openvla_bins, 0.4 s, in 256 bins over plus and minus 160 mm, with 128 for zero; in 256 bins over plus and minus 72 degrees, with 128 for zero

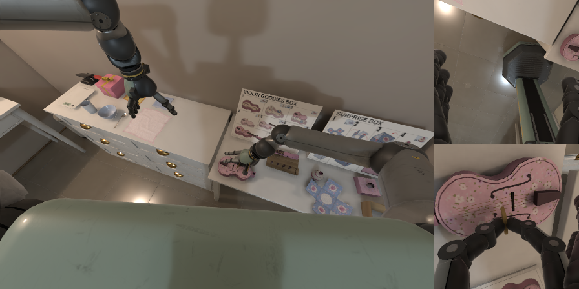R 118 102 766, -31 39 87, -90 -43 -12, 0, tips 0 -11 144, 23 81 144, 0 6 146, -23 86 142. L -238 -126 544, 0 51 86, 100 5 -3, 126, tips 0 76 145, 23 -74 147, 0 -74 147, -23 -74 147. Base. Camera 798, 0 -51 -86

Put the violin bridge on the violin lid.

111 128 130 128 128 128 0 128 128 128 128 128 128 128 128 128 128 128 128 128 128 128 128 128 128 255 128 128 128 128 128 128 128 128 128 128 128 128 128 128 128
